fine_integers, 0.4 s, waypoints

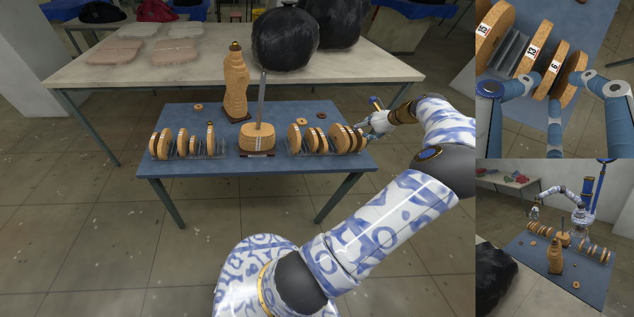R 553 -458 150, 59 1 -81, -5 -100 -5, 39, tips 0 -27 146, 24 14 147, -24 14 147. Base. Head -7 49. Camera 17 141 644, 66 -8 -75, -12 -99 0
55274,-45819,15032,-29566,1039,-9666,3898,0,-2731,14649,2394,1386,14663,-2388,1363,14673,0,0,0,-1207,8491

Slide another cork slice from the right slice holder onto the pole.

54765,-46386,13862,-29276,432,-9524,3901,0,-2783,14661,2394,1381,14666,-2386,1357,14677,-1,2,-2,-1190,8496
